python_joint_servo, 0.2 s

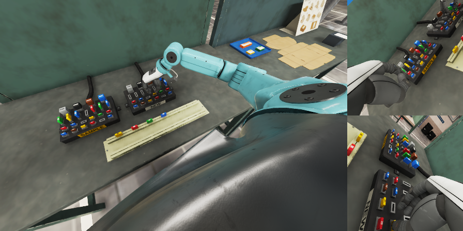R joints 51 49 -47 98 72 -62 -20, 524 -221 88, 7 -2 -100, 59 80 3, 19, tips 15 30 124, 24 63 125, 6 64 125. L joints 78 93 -61 139 85 -63 25, 365 302 238, 0 0 -100, -91 42 0, 0, tips 33 -78 95, 29 -110 121, 6 -40 64. Torso joints 345. Base. Camera 111 -42 528, 43 -33 -84, -61 -80 0
right.servo_j([0.895, 0.850, -0.827, 1.707, 1.259, -1.074, -0.351])
right.gripper.move(0.019)
right.move_thumb(0.015, 0.030, 0.124)
right.move_index(0.024, 0.063, 0.125)
right.move_middle(0.006, 0.064, 0.125)
left.servo_j([1.362, 1.623, -1.063, 2.431, 1.477, -1.096, 0.436])
left.gripper.move(0.000)
left.move_thumb(0.033, -0.078, 0.095)
left.move_index(0.029, -0.110, 0.121)
left.move_middle(0.006, -0.040, 0.064)
torso.move(0.345)
base.move(0.000, 0.000, 0.000)

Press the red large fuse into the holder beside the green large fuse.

right.servo_j([0.852, 0.839, -0.849, 1.861, 1.019, -1.081, -0.007])
right.move_index(0.023, 0.064, 0.125)
right.move_middle(0.007, 0.064, 0.125)
left.move_index(0.029, -0.109, 0.121)
left.move_middle(0.005, -0.040, 0.064)
